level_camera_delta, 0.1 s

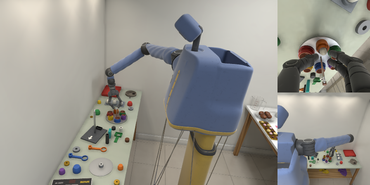R -144 1108 1817, 24 92 -30, 96 -18 22, 29, tips 0 -27 176, 15 25 178, -15 25 178. Base. Camera 1979, 4 46 89, 100 -8 0

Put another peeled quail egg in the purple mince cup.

R498470522500499500500t500500500i500500500m500500500 B500500500
